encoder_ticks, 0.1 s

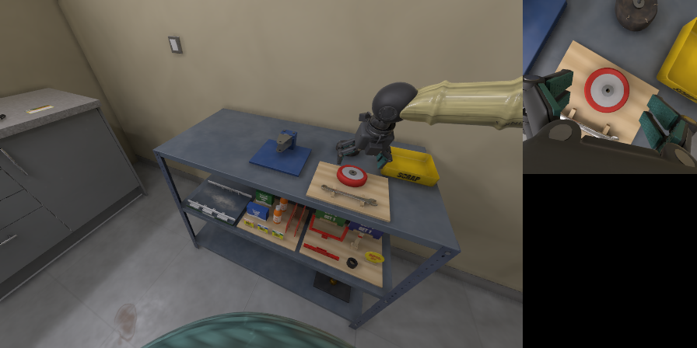R joints 130 41 60 116 97 68 65, 714 -132 97, 35 1 -94, 8 -100 2, 112. Torso joints 468. Camera 131 25 466, 73 23 -64, 30 -96 0
3530,2520,2729,3368,3151,2824,2786,112,468

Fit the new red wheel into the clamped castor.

3533,2528,2717,3405,3113,2807,2848,112,468
